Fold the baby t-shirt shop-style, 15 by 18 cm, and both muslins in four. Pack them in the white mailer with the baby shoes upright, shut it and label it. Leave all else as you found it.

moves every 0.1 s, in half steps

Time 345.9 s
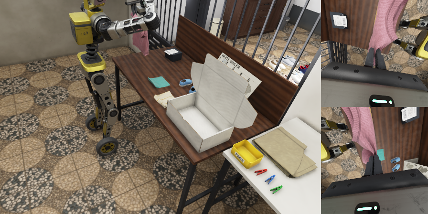C540 R484654663507599516586486549002e496621588 L460654705517598498414514451007e400611758

hold
hold
hold
hold
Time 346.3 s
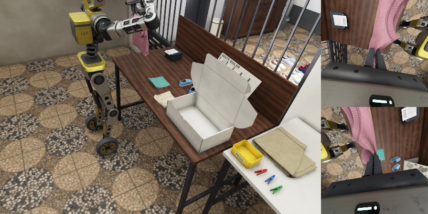C540 R484654663507599516586486548002e495621587 L460654706517598498414514451007e401611758

hold
hold
hold
hold
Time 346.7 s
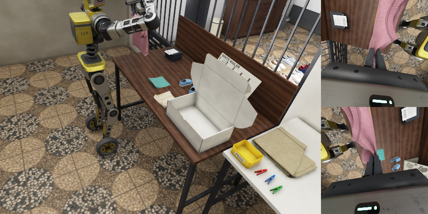C540 R484654663507599516586486549002e495621587 L460654706517598498414514451007e401611758

hold
hold
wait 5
R471502491 L470502492
R441504483499500502500 L438504483499500502500
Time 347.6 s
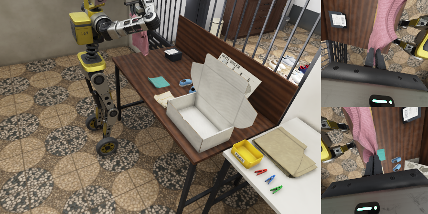C540 R482654663507599516586486549002e495621587 L458655705517598498414514451007e399611758

R428504480497498503500 L425502480497498503500
R429504478 L428504480
R432506478499500504500 L430506479499500504500e466490505
R432504478 L428504480
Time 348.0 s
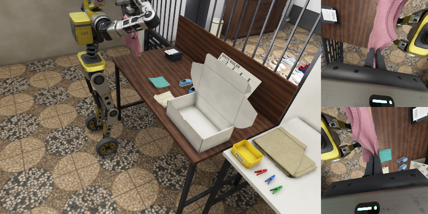C540 R465656657505599515586488549002e494618587 L440656700515599496414511450007e392611760

R430504479499498504500e489476504 L428502480499500504500
R430504479 L428504480
R430506479497500503500 L429506481497500503500
R436504482497500503500 L433504482
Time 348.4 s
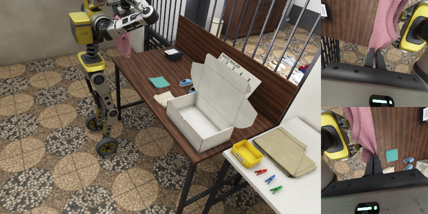C540 R449657653503599514586490550002e492613589 L424656695514599495414510450007e385610762

R462502489 L459502489500498503500
R488502495 L487500497
hold
hold
